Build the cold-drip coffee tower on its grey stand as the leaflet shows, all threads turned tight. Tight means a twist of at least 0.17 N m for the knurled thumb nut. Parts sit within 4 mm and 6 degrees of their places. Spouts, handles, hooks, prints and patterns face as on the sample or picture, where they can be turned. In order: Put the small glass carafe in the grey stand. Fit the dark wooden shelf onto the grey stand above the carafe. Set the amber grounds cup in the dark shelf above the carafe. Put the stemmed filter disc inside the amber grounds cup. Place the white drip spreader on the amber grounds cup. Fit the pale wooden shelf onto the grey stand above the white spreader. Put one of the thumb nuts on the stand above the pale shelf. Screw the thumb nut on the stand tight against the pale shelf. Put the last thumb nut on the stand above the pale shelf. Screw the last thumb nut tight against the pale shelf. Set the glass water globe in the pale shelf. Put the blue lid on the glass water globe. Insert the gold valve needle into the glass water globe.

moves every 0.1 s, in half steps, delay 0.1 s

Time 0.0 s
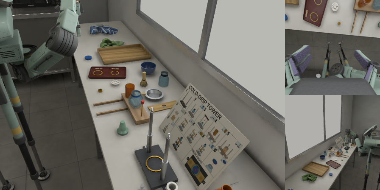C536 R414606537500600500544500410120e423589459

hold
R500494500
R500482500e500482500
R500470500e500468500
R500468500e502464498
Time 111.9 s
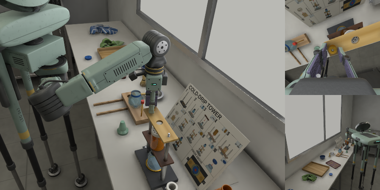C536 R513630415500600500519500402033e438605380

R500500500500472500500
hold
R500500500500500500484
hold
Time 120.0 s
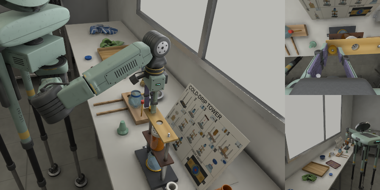C536 R513630415500600500531500405026e437605380

hold
hold
hold
R500500502500500500492
hold
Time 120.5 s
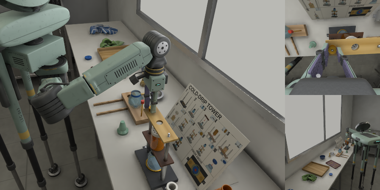C536 R513630414500600500531500405024e437605380

hold
hold
hold
R498500502500546500500
R498500502500592500500e481466507
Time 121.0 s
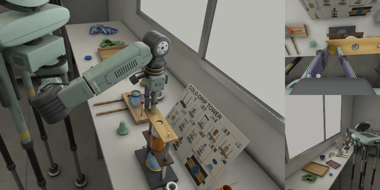C536 R513630414500600500531500405023e437605380

R498500500500614500500
R496500501500610502500
R500500500500464500500
hold
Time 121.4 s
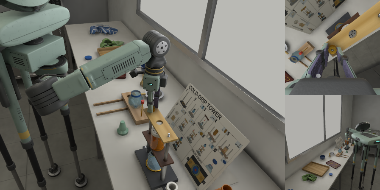C536 R513630415500600500459500409025e434599381

hold
hold
hold
R496500501500504502500
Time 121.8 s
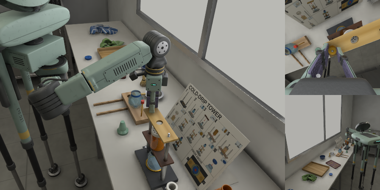C536 R513630415501600500495500400023e436601380

R496500501500510502500
R496500501500510502500
hold
hold
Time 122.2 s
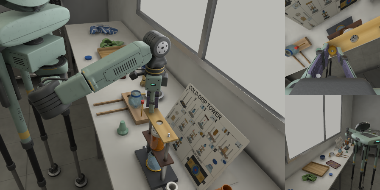C536 R513630415500600500490500401023e436601380

R496500499500508502500
R496500499500514502500
R496500499500512502500
hold
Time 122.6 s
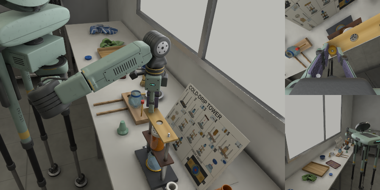C536 R513630415500600500485500401024e435601381

hold
R500500500500500500500
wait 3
R500500500500500500512
hold
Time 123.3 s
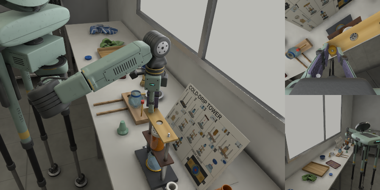C536 R513630415500600500483500401023e435600381

hold
hold
R500498500
R498486500
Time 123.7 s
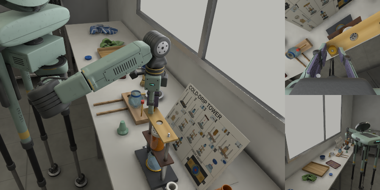C536 R513630415500600500483500401036e435600381

R498472502500502500504
R505462518500506498500
R512462537500508498500
R522482564497512494500
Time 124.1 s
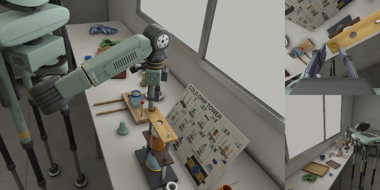C536 R514624417501600500480500402040e436598382

R529512583497516492500
R532538594497520492500
R532550592499520492500
R532558590499520490500
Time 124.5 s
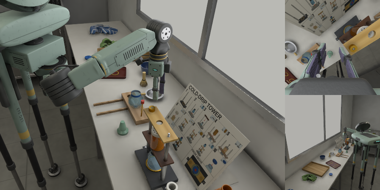C536 R519627434505600498469499405040e443594387

R533562586499520490500e558524522
R533566584497520492500e562528525
R534568582497520492500
R534568580497520492500e562522537
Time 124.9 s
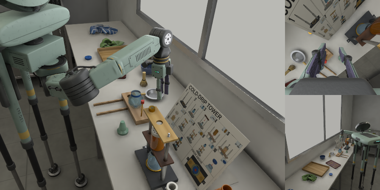C536 R526641452510599494455499411040e455597392

R534568576497520492500e568542538
R539574573497520492500e567542543
R543578568497522492500
R546578562499524494500
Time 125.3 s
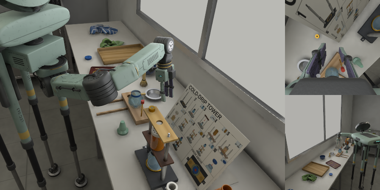C536 R534655467514598489442499418040e469604401

R550580553499526496500
R553580541500526500500
R553580532502526502500
R547568517505522503500
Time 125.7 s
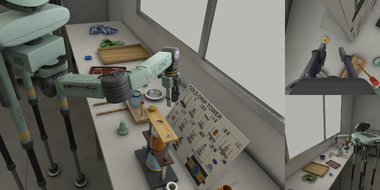C536 R544672478512598486428499430040e481610413

R539554504507518503500
R526534498506512501500
R516520496504508501500
R508508499
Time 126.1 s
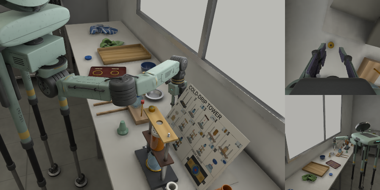C536 R551682479508599488421499439040e486617419

hold
hold
hold
R502514498
R504528497
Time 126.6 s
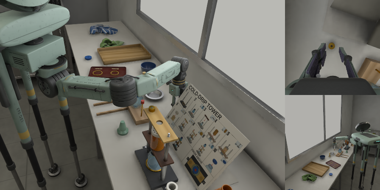C536 R552683479508599489420500440040e486618419

R506536497500502498500
R504536499
R502528500
R500518500500500500478
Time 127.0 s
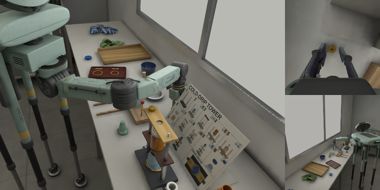C536 R553690479509599488420500441040e487621419

R500510500
R500506500
hold
hold
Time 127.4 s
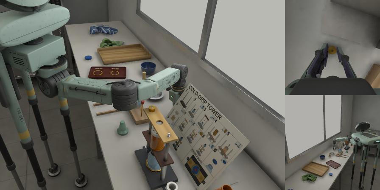C536 R553692479509599488420500441024e487623419

hold
hold
R500500500500500500493
R500500500500500500504
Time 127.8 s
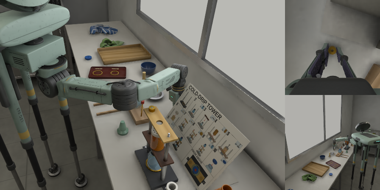C536 R553692479509599488420500441023e487623419

hold
hold
R498484500
R494464503500498500500
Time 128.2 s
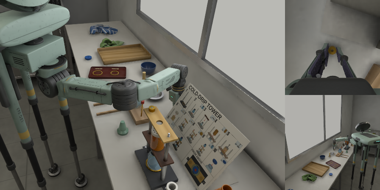C536 R553692479509599488420500441023e487623419

R484438504498496498500
R474418504497494496500
R459406496498490498500
R447406484498486500500
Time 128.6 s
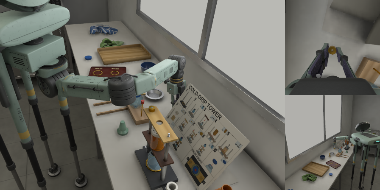C536 R549678480511599488422501438023e485616418

R443412470498484502500
R445416458500484502500
R451422443503484504500
R459426429501484504500
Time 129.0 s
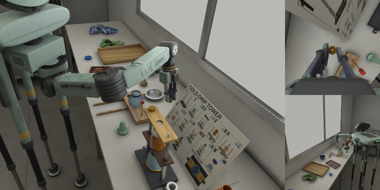C536 R537660473512599489429501429023e476606409

R469434418501486504500
R479440412500488502500
R486444405500488502500
R491448400500488502500
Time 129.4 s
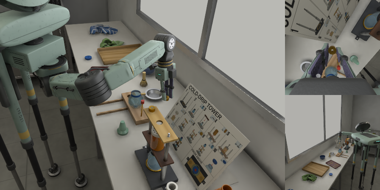C536 R531646456512599491437501423023e464601398

R495452398500488500500
R497454397500490500500
R497456399498490500500
R497458399498490500500
